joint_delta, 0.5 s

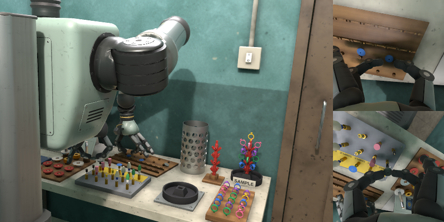R joints 106 -5 -114 111 -58 6 84, 351 84 78, -3 4 -100, -50 86 4, 14, tips 0 -18 129, 23 77 145, 0 13 131, -23 82 144. L joints 96 13 -123 77 -56 15 62, 589 71 22, -1 -9 -100, 9 99 -9, 21, tips 0 20 129, 23 -103 129, 0 -18 130, -23 -102 129. Torso joints 727. Base. Camera -531 -540 500, 91 36 -22, 38 -92 5

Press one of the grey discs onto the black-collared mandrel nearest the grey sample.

R492495489494509489499486t500507496i500501500m500489494r500500500 L500500500500500500500499t500500500i500500500m500500500r500500501 B500500500
